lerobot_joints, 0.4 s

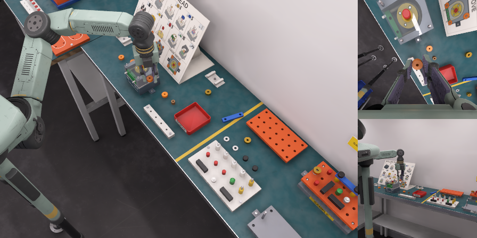R joints -33 113 78 99 65 97 -117, 671 -176 151, 1 0 -100, 73 -68 1, 24. Torso joints 568. Base. Camera 48 -783 1144, 44 34 -83, 58 -82 -3
{"j1.pos": -32.8, "j2.pos": 113.2, "j3.pos": 77.8, "j4.pos": 99.1, "j5.pos": 65.2, "j6.pos": 97.1, "j7.pos": -117.2, "grip.pos": 20, "t1.pos": 568.0, "forward.pos": 0.0, "left.pos": 0.0, "turn_left.pos": 0.0}

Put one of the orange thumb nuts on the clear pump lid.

{"j1.pos": -42.2, "j2.pos": 113.1, "j3.pos": 77.3, "j4.pos": 102.7, "j5.pos": 64.5, "j6.pos": 96.5, "j7.pos": -151.2, "grip.pos": 19, "t1.pos": 569.5, "forward.pos": 0.0, "left.pos": -0.1, "turn_left.pos": 0.0}
